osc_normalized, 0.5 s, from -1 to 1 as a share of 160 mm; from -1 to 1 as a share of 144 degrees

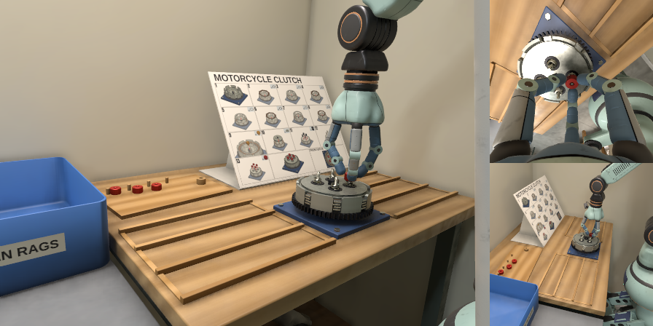R 265 -2 93, 0 0 -100, -96 -29 0, 21, tips 0 -18 146, 16 10 146, -15 11 147. Base. Camera -197 486 258, 85 -47 -24, -48 -88 4

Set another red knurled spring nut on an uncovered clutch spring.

[0.060, 0.067, 0.080, 0.003, 0.001, 0.021, 0.58, 0.000, -0.012, 0.005, 0.018, 0.005, 0.000, -0.022, 0.007, -0.002, 0.000, 0.000, 0.000]
